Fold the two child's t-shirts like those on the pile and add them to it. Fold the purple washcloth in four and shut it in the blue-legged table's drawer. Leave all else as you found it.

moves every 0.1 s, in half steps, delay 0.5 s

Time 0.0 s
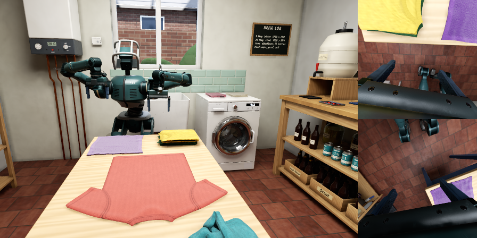C516 R373560583500600501600500496110e310519623 L469579572500600501400500504110e512534632

hold
B500501500
B500503500
B500506500
B500509500
B499511500
B499514500
B499517500
B499520500
B499522500
B499525500
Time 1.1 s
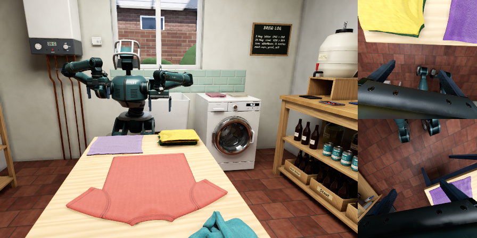C516 R376560583500600501600500496110e313519623 L472579572500600501400500504110e516534632

B499527500
B499529500
B499531500
B498533500
B498534500
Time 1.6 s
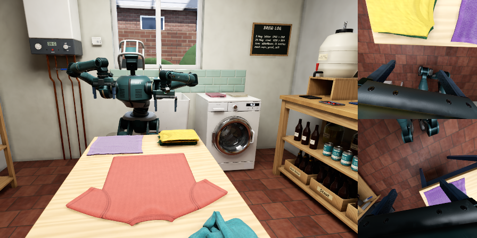C516 R386560583500600501600500496110e324519623 L483579572500600501400500504110e527534632

B498536500
B499537500
B499538500
B498539500
B498539500
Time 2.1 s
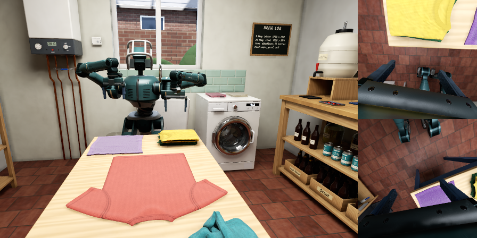C516 R401560583500600501600500496110e338519623 L497579572500600501400500504110e540534632

B498540500
B498540500
B498541500
B499540500
B499539500
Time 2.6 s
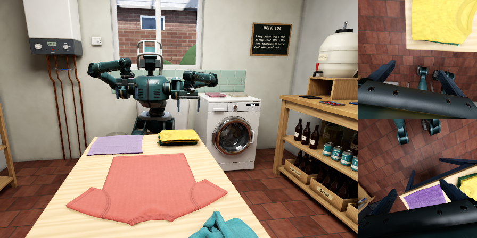C516 R423560583500600501600500496110e362519622 L520579572500600501400500504110e565534632

B498539500
B498539500
B498537500
B498536500
B499534500
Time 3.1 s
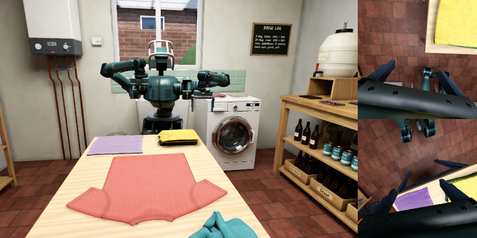C516 R444560583500600501600500496110e384519622 L541579572500600501400500504110e586534632

B499533500
B499531500
B498529500
B499527500
B499525500
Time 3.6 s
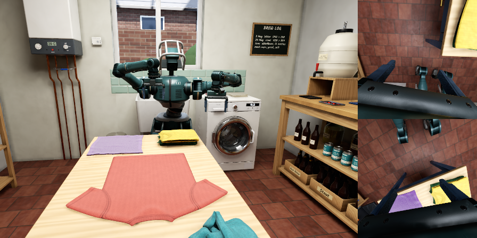C516 R464560583500600501600500496110e404519622 L561579572500600501400500504110e606534632

B499522500
B499519500
B499517500
B499515500
B499512500
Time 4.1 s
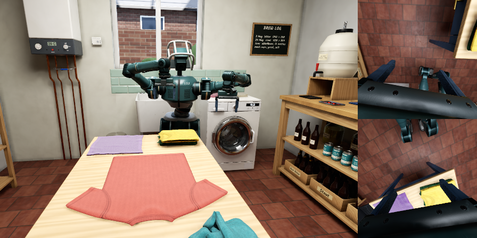C516 R480560582500600501600500496110e419519622 L577579571500600501400500504110e621534631

B500509500
B500506500
hold
hold
B500501499
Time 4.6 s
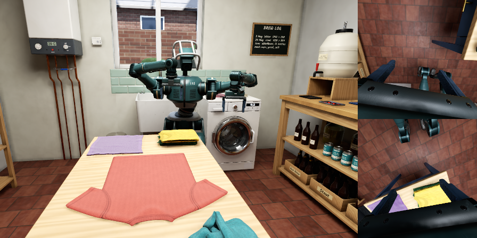C516 R490560582500600501600500496110e428519622 L587579571500600501400500504110e630534632

B501504497
B501506495
B501507494
B501508492
B502510490
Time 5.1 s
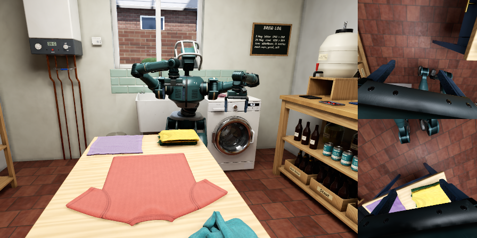C516 R492560582500600501600500496110e429519622 L589579571500600501400500504110e632534631

B502512489
B502514488
B502516486
B503517484
B503518483
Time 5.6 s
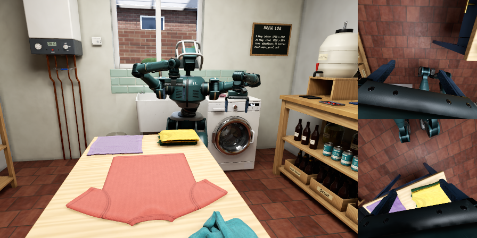C516 R493560582500600501600500493110e431519623 L589579569500600501400500507110e634534627

B504519482
B504521480
B504523479
B504525478
B504526477
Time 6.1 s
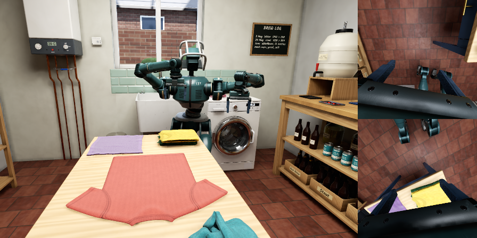C516 R495560582500600501599500488110e436519626 L591579563500600501401500512110e639534619

B505527475
B505528474
B505529473
B505530471
B506532470
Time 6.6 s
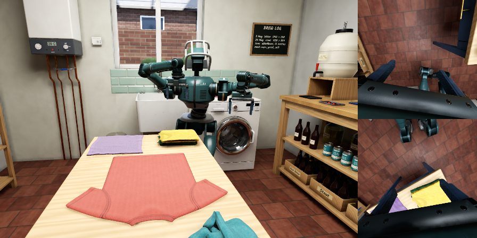C516 R499560581500600501598500481110e443519630 L593579555500600501402500519110e645534607

B506533470
B506534469
B506534468
B507535467
B507537466
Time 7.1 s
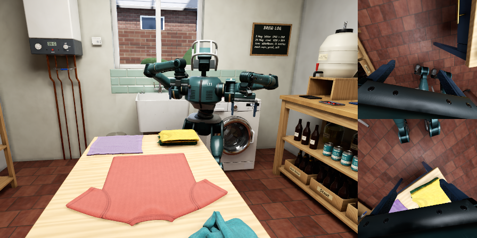C516 R502560579500600501596500472110e451519633 L593579546500600501404500528110e649534594

B507538465
B507538465
B507538465
B507539464
B507539463
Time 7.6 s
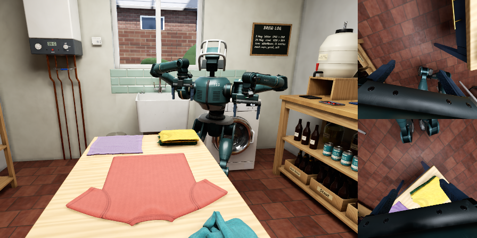C516 R507560577500600500592500461110e462519636 L593579533500600501408500539110e655534574

B508540462
B508540463
B508542462
B508542462
B508541462
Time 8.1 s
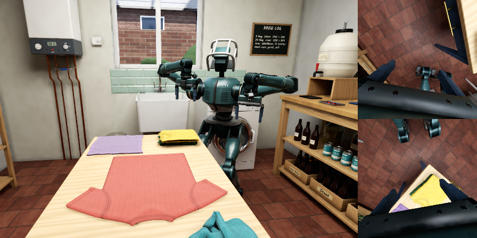C516 R512560574500600500586500449110e475519639 L592579518500600501414500551110e658534551

B508541462
B507541462
B507541461
B508541461
B508541462
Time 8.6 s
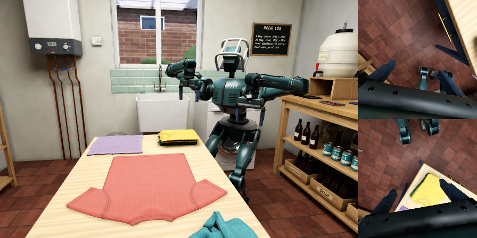C516 R517560569500600500577500436110e492519639 L587579502500600501423500564110e657534521

B508541463
B507540463
B507540463
B508540463
B508539463
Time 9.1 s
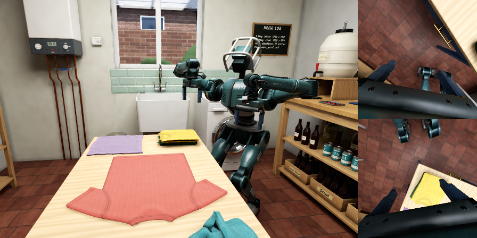C516 R521560565501600500567500426110e506519637 L580579488500600501433500574110e653534497

B507538464
B507538465
B507538465
B507536467
B506535468
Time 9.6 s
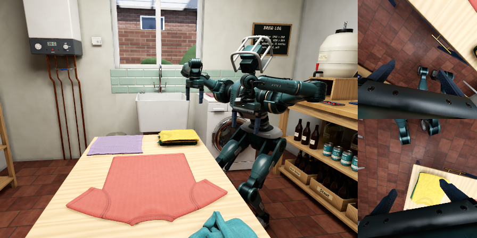C516 R524560560501600500557500418110e517519634 L573579476500600501443500582110e647534478

B506535468
B506534469
B506532470
B506531471
B505530471
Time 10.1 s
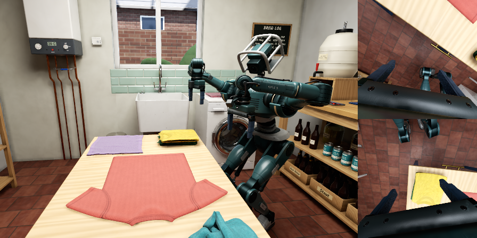C516 R526560554501600500545500411110e531519628 L563579464501600501455500590110e635534454

B505529473
B505528474
B505526476
B504525477
B504524478
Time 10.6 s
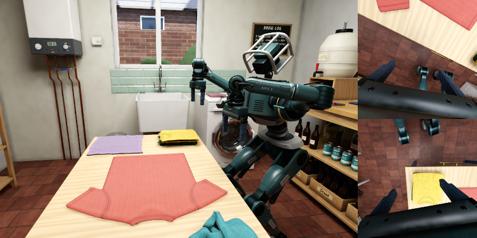C516 R527560549501600500534500406110e541519622 L554579456501600500466500594110e625534437

B504523479
B504521481
B503520482
B503518483
B503516485
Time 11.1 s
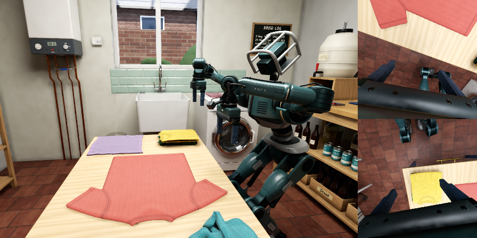C516 R528560545501600500525500403110e548519616 L546579450501600500475500597110e615534425

B503514486
B502513488
B502512489
B501510491
B501508492
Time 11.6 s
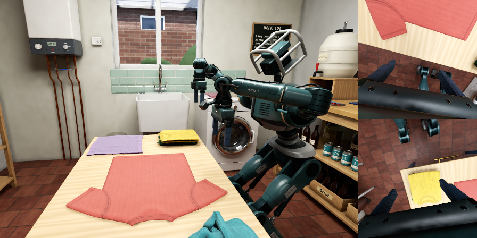C516 R528560542501600500518500402110e553519612 L540579445501600500482500598110e607534417

B501506494
B501505496
B501503497
B500502498
B501502500
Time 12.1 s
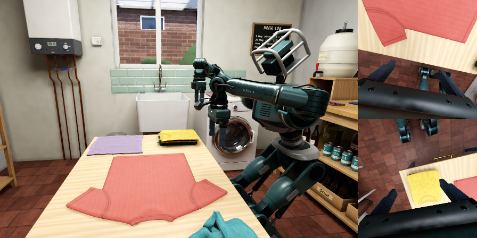C516 R528560540501600500514500401110e556519609 L536579443501600500486500599110e602534412

B504505501
B509510500
B513515500
B517519500
B520523500
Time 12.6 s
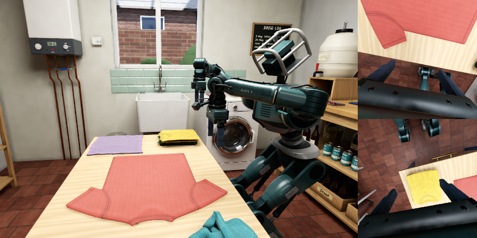C516 R528560540501600500513500401110e557519609 L534579443501600500487500599110e601534411

B523527500
B525530500
B528532501
B530534501
B531536500
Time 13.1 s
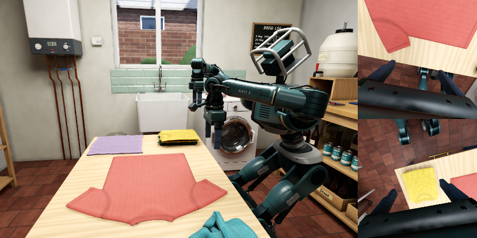C516 R523560532501600500513500401110e550519599 L529579435501600500487500599110e595534402

B532537500
B533538500
B533538501
B533538501
B532537501
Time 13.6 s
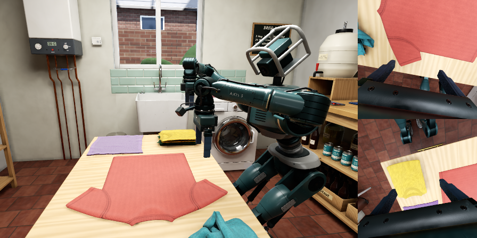C516 R511560513501600500513500401110e537519580 L517579416501600500487500599110e582534382

B530535500
B528532500
B526530500
B523527500
B520524500
